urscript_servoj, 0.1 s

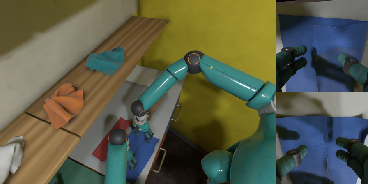R joints 107 37 -114 84 111 -55 -120, 495 -92 859, -1 1 -100, -100 3 1, 45, tips 0 -31 145, 12 30 147, -12 31 147. L joints 71 30 -55 82 -113 96 58, 496 66 860, 0 0 -100, 100 -2 0, 48, tips 0 33 145, 12 -32 146, -12 -32 146. Torso joints 482. Base. Camera 236 279 1659, 40 -58 -71, -86 -50 -7
servoj([1.8602, 0.6519, -1.9903, 1.4692, 1.9418, -0.9595, -2.1016]) # right
rq_move(164) # right
set_thumb([0.000, -0.031, 0.145]) # right
set_index([0.012, 0.030, 0.147]) # right
set_middle([-0.012, 0.031, 0.147]) # right
servoj([1.2394, 0.5165, -0.9679, 1.4231, -1.9728, 1.6811, 1.0131]) # left
rq_move(157) # left
set_thumb([0.000, 0.033, 0.145]) # left
set_index([0.012, -0.032, 0.146]) # left
set_middle([-0.012, -0.032, 0.146]) # left
set_torso([0.482])
set_base([0.000, 0.000, 0.0000])

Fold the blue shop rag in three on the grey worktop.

servoj([1.8440, 0.6402, -1.9915, 1.4556, 1.9341, -0.9552, -2.1015]) # right
rq_move(163) # right
set_thumb([0.000, -0.032, 0.145]) # right
servoj([1.2297, 0.5120, -0.9766, 1.4146, -1.9827, 1.6660, 1.0084]) # left
rq_move(158) # left
